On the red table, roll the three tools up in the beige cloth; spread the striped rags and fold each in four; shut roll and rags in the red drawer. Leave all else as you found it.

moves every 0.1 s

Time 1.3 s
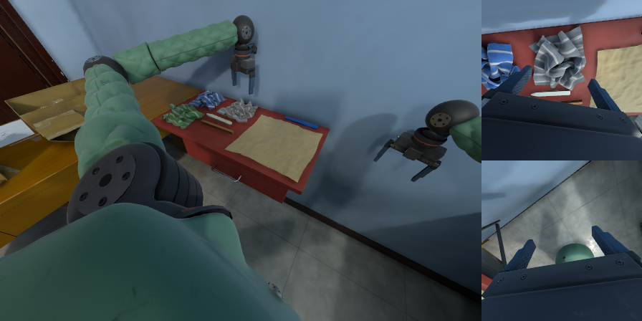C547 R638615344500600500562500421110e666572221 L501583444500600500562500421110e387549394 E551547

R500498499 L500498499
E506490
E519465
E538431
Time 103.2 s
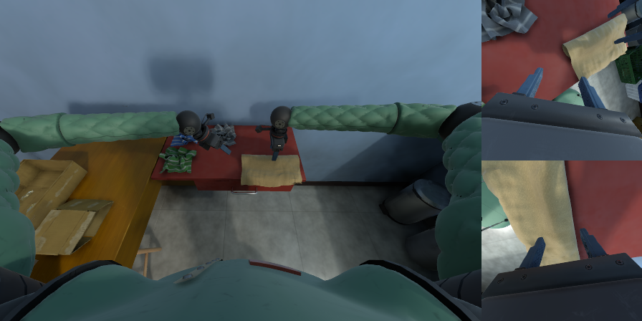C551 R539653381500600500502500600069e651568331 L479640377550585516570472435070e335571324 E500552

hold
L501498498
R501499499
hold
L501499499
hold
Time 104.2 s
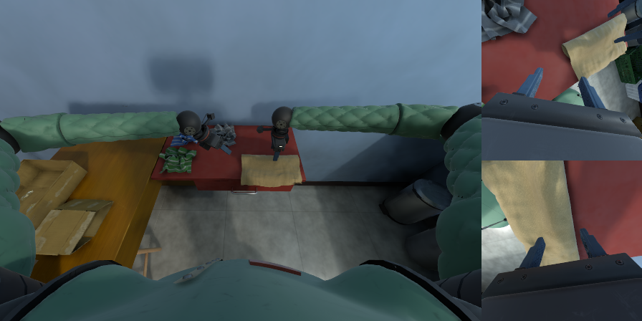C551 R541654382500600500502500600069e652568330 L479639377550585516570472435070e335571325 E500552

R514507499
R515509500
R512510500
R508513500
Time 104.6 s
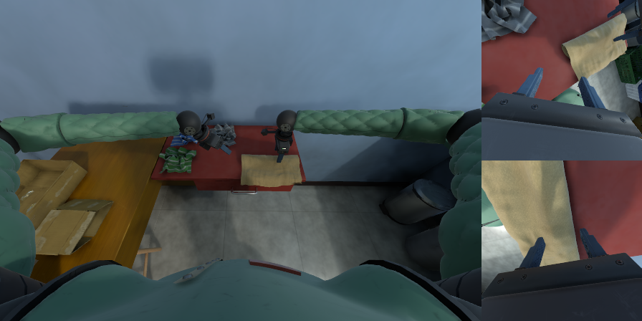C551 R546658382500600500502500600069e654569327 L479639377550585516570472435070e335571325 E500552

R505515499
R502516499e494507504
R501515499
R500512499
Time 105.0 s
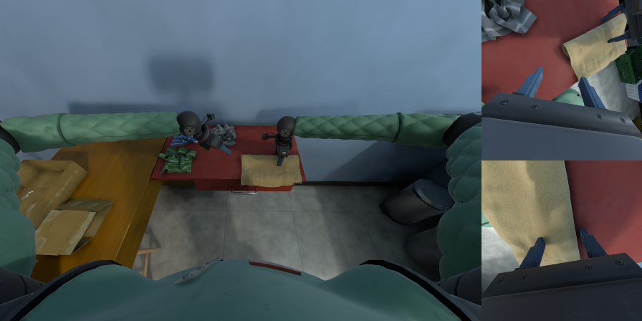C551 R547666382500600500502500600069e654572327 L479640377550585516570472435070e335571325 E500552

R500508499
R500504499
hold
hold
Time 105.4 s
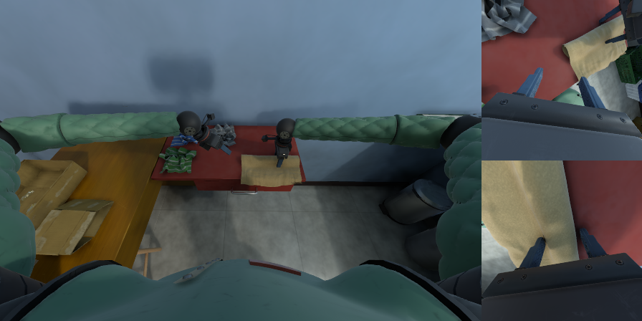C551 R547668382500600500502500600069e654573327 L479640377550585516570472435070e335571325 E500552

hold
hold
R500499499500500500496
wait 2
R500498499500500500496
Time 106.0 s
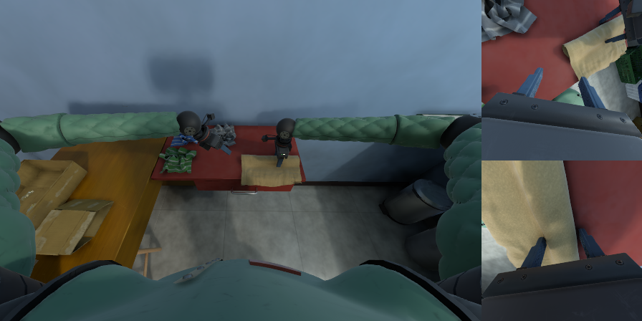C551 R547668382500600500502500600060e654573327 L479640377550585516570472435070e335571325 E500552

hold
R500499499500500500496
hold
R500499499500500500496
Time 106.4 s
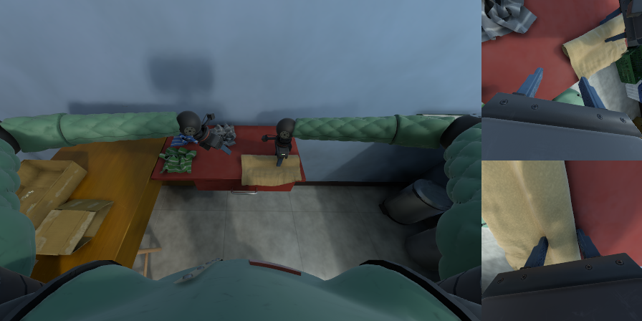C551 R547668382500600500502500600053e654573327 L479640377550585516570472435070e335571325 E500552

hold
R500499500501500500496
hold
R500499499500500500496
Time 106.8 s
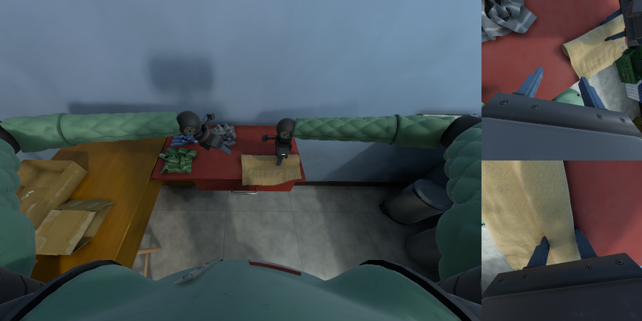C551 R547667382500600500502500600046e654573327 L479640377550585516570472435070e335571325 E500552

hold
R500500499500500500496
hold
R500500499500500500496
hold
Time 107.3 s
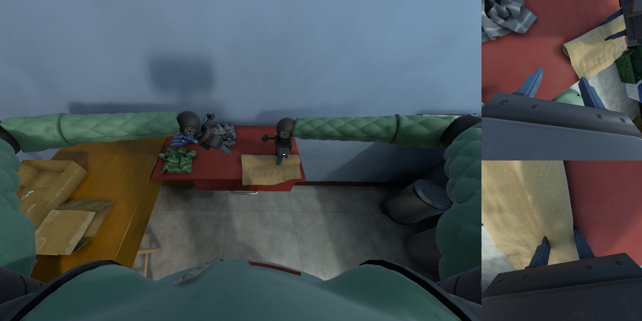C551 R547667382500600500502500600044e654573327 L479640377550585516570472435070e335571325 E500552

R500500499501500500496
hold
hold
R500497499
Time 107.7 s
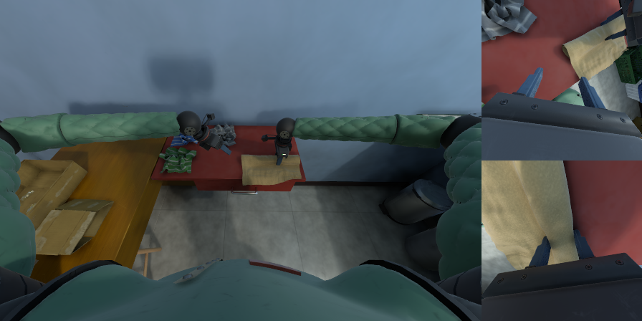C551 R547667382501600501502499600044e654573327 L479640377550585516570472435070e335571325 E500552

R500493499
R500488499500500500505
R500484499
R500482500
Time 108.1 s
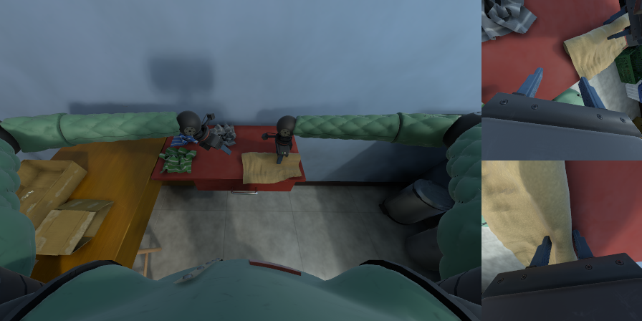C551 R547663382501600501502499600038e654572326 L479640377550585516570472435070e335571325 E500552

R500482500500500500496
R500487500
R500494499500500500496
hold
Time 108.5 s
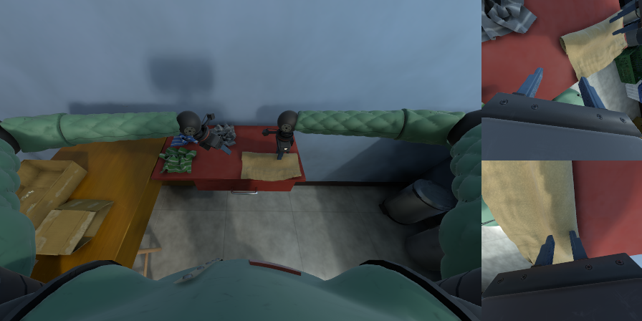C551 R547658382500600501502499600030e655570326 L479640377550585516570472435070e335571325 E500552

R500499499500500500496
hold
R500498499500500500496
hold
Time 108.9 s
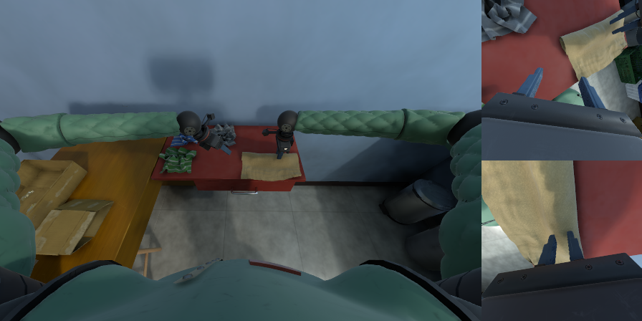C551 R547658382500600501502499600022e655570326 L479640377550585516570472435070e335571325 E500552

R500499499500500500496
R500499499
R500499499500500500496
R499499500500500500504
